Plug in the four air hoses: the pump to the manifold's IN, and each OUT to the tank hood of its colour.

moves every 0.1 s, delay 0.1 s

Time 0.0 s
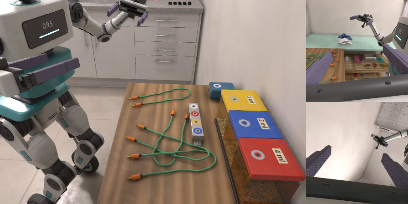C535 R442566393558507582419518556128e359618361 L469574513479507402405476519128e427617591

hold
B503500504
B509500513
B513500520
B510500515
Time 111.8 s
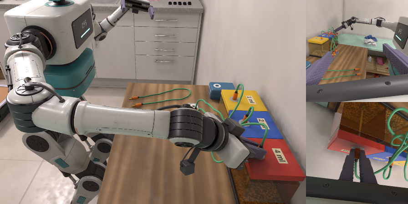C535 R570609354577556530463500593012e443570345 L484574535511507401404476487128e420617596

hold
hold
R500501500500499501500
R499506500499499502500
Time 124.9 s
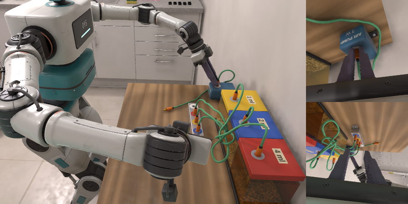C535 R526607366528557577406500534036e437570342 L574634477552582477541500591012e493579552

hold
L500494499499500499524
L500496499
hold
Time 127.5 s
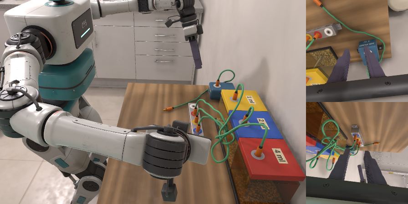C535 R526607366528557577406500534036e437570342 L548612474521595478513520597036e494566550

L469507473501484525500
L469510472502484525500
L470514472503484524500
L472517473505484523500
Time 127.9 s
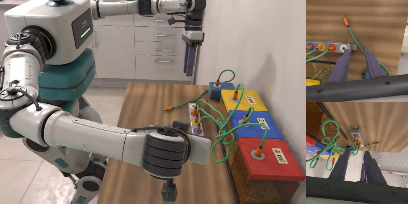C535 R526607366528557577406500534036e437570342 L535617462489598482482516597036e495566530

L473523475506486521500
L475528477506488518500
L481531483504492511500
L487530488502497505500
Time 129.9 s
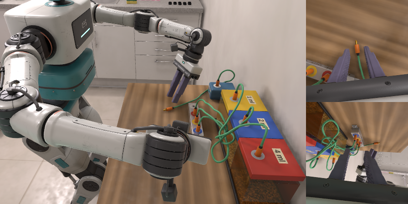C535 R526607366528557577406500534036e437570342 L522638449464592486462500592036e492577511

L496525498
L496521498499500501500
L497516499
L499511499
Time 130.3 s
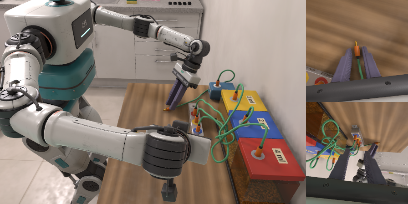C535 R526607366528557577406500534036e437570342 L520647448462591484462500592026e491582511

L500505500
hold
L500501500
L500501500500500500474
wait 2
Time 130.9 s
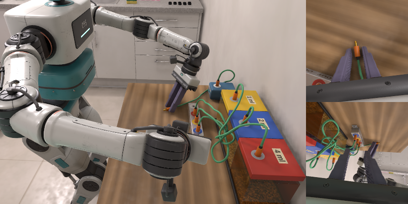C535 R526607366528557577406500534036e437570342 L520649448462591484462500592026e491583511

hold
hold
hold
hold
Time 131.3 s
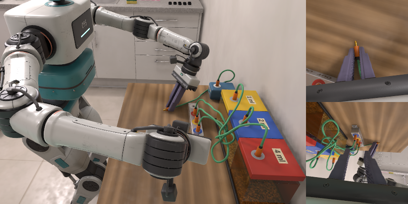C535 R526607366528557577406500534036e437570342 L520649449462591484462500592012e491583511

hold
L500491499
L502479499499500499500
L505470499495504495500
L508468499490508492500
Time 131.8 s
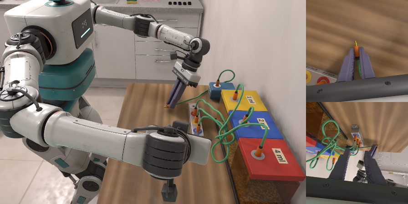C535 R526607366528557577406500534036e437570342 L521641448465592482464504593012e492580514

L510473499486511487500
L511480498484513484500
L512484498484515482500
L512487497485515480500
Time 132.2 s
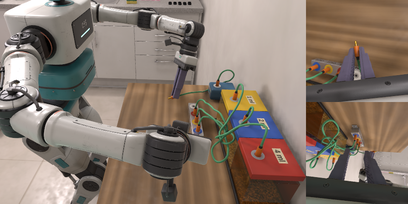C535 R526607366528557577406500534036e437570342 L527630447485592464491534593012e495579531

L512489497486514479500
L513490498487514479500
L514491498488514478500
L514493498490513476500
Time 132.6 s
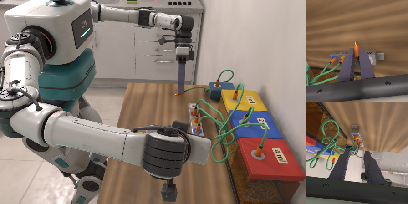C535 R526607366528557577406500534036e437570342 L533626446506586449524549584012e494582545

L514494498491513475500
L513495498492512475500
L513497499494511474500
L512499499495510473500
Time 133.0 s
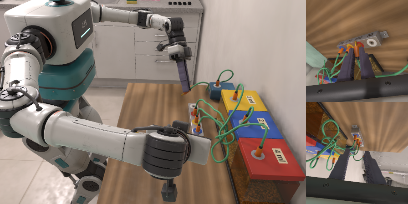C535 R526607366528557577406500534036e437570342 L538624446525575438553543573012e491586555

L512499499496509473500
L512500499497509473500
L511502500498507474500
L509505500499505476500
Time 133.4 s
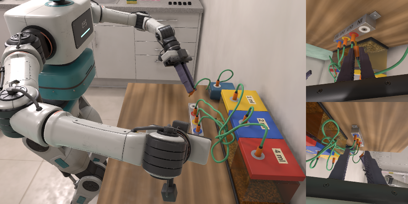C535 R526607366528557577406500534036e437570342 L543624446544557431575519563013e487592562

L507510500499504479500
L506514500500503483500
L504517500500501491500
L502516500500500497500
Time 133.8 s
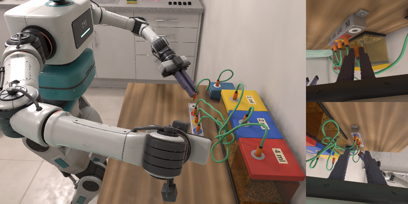C535 R526607366528557577406500534036e437570342 L545630445553545428580500560013e483600564

L500510500
hold
hold
hold
L501502500499500498500
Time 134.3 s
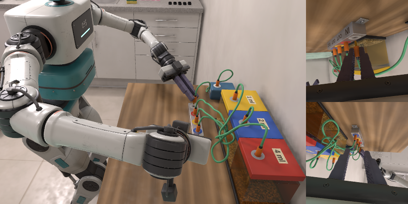C535 R526607366528557577406500534036e437570342 L545633445553545428580500560013e482602564

L501505500498501497500
L501507500
L501506501500500499500
L500506500500500499500
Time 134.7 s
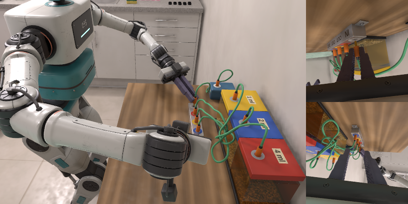C535 R526607366528557577406500534036e437570342 L545635445554542427581499559013e481604564

L500507500
L500511501501500501500
L500514501502499502500
L500515501
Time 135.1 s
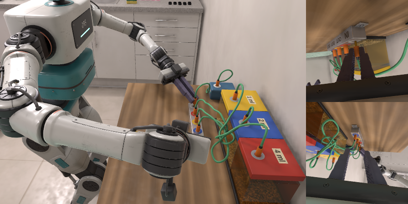C535 R526607366528557577406500534036e437570342 L545635446554540426581498559013e480606565

hold
L500515501503500503500
hold
hold
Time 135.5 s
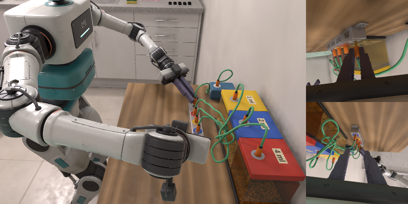C535 R525607366528557577406500534036e437570342 L545635446555540427581498559013e480606565

L500510501
L500505501
L499504502502500502500
L498504503
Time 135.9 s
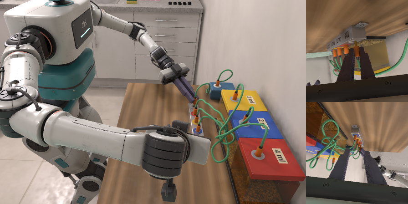C535 R526607366528557577406500534036e437570342 L546635445554542427581498559012e481605565

L498503503
L498503503
L497503504
L497504504
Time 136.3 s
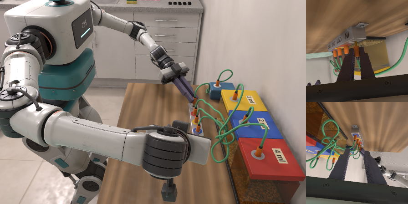C535 R526607366528557577406500534036e437570342 L545635446554542427581498559012e480605566

L498506503
L499508503502499502500
hold
L499509502
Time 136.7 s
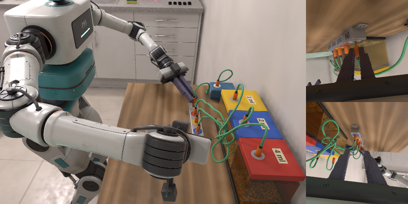C535 R526607366528557577406500534036e437570342 L544635447554542427581499559012e480605566

hold
hold
L499506502502500502500
L499504501501500501500
L500503500
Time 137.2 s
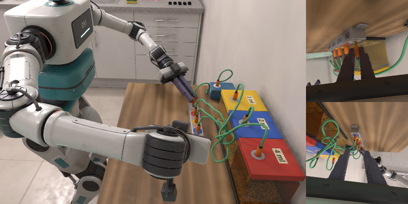C535 R526607366528557577406500534036e437570342 L544635447554542427581499559012e480605566

hold
L501503499
L502504498
L502506499501500501500
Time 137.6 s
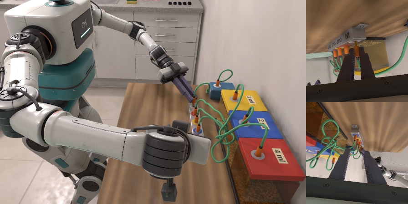C535 R526607366528557577406500534036e437570342 L545635447554542427581499559012e480605565

L501508501
hold
L500509501
hold
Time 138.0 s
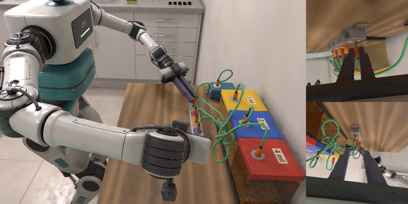C535 R526607366528557577406500534036e437570342 L545635446554542427581499559012e480605565

hold
L500506500
L501504500
L501503499501500501500
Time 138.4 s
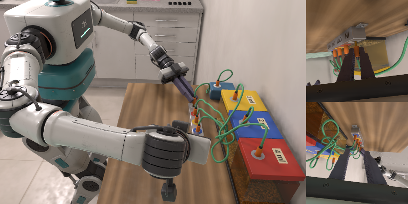C535 R526607366528557577406500534036e437570342 L545635446554542427581499559012e480605565

L501503498
L502503498
L502503498
L502503498
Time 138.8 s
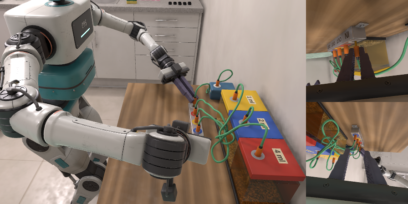C535 R526607366528557577406500534036e437570342 L545635446554542427581499559012e481604565

L502504498
L501506499
L501508500502500501500
hold
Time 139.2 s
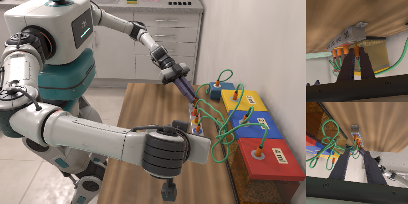C535 R526607366528557577406500534036e437570342 L546635445554542427581498559012e481604564

hold
L500506500501499501500
L500504500500499501500
L500503500
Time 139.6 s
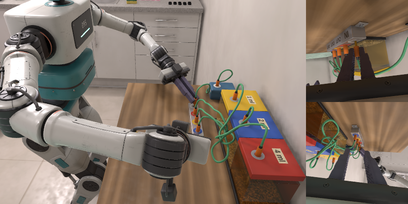C535 R526607366528557577406500534036e437570342 L546635445554542427580499559012e481605564

L500503501
L501503502
L501504503501500500500
L501506504
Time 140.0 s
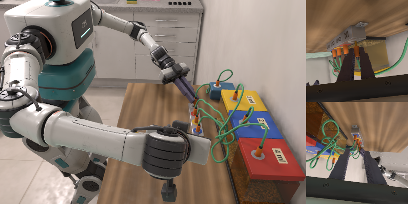C535 R526607366528557577406500534036e437570342 L546635445554542427581499559012e481605564

L501508504502500501500
hold
L501509503
hold
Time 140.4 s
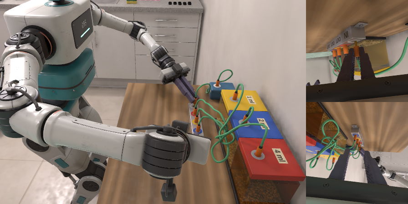C535 R526607366528557577406500534036e437570342 L546635446554541426581499558012e481604565

hold
L501506503
L500504502502499501500
L500503502
L499503503
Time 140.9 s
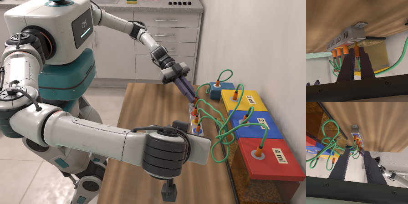C535 R526607366528557577406500534036e437570342 L546635446554542427581499559012e481604565

hold
L499504503
L499506503
L499508503
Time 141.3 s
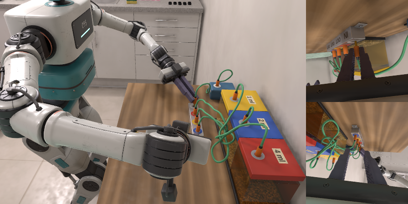C535 R526607366528557577406500534036e437570342 L546635446554542427581498559012e480604565

L500508503502499502500
hold
hold
L499506502501500501500
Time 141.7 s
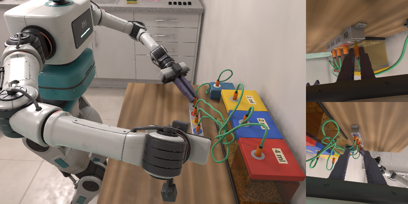C535 R526607366528557577406500534036e437570342 L546635446554542427581499559012e480605565

L499504501
L498503501
L497503502
L497503502
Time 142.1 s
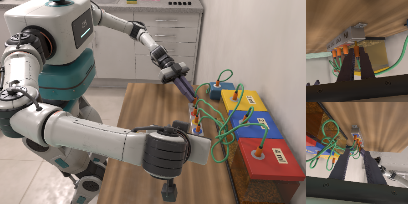C535 R526607366528557577406500534036e437570342 L545635447554542427581499559012e480604565

hold
L498506501
L498508502502500501500
hold
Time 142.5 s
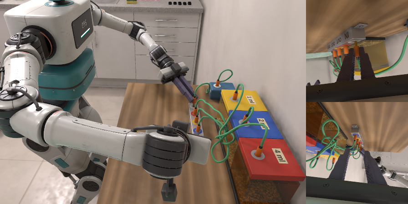C535 R526607366528557577406500534036e437570342 L545635447554542427581498559012e480605566

hold
L498506501501500502500
L498504501
L498503500501500501500
L498503498
hold
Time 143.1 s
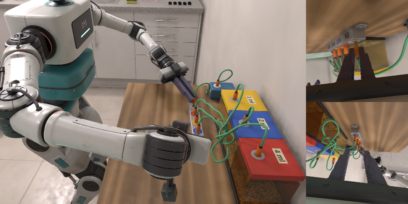C535 R526607366528557577406500534036e437570342 L545635447555542427580498559012e480605566

L499503497
L499506498
L500508500501500502500
hold
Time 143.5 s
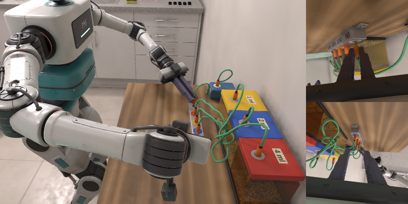C535 R526607366528557577406500534036e437570342 L545635446554542427580498559012e480605565

hold
L499506500501500501500
L499504499501500500500
L500503498
